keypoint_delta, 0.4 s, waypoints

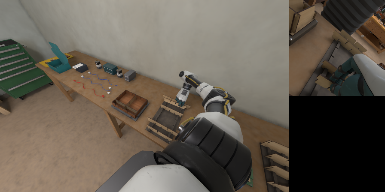R 298 621 491, -1 100 1, -54 0 -84, 0, tips 15 38 124, 24 51 126, 6 52 126, -10 40 61, -21 40 55. Base. Head -42 46. Camera 704, 0 73 69, 100 0 0

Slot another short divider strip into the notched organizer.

R471457506499500505490500500t501515494i498492497m499492496r500500497l500501497 B500500500 E500500
